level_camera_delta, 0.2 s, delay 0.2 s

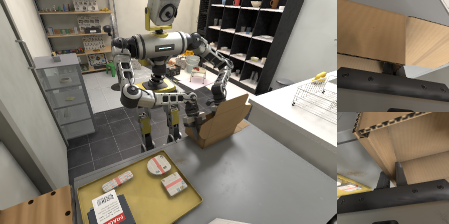R 170 604 644, 26 87 -41, 86 -2 50, 13. L 346 624 782, 25 87 -42, 86 0 51, 2. Base. Camera 1451, 1 57 82, 100 -2 0

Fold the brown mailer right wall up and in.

R498502497499501502491 L501501501501501501498 B500500500
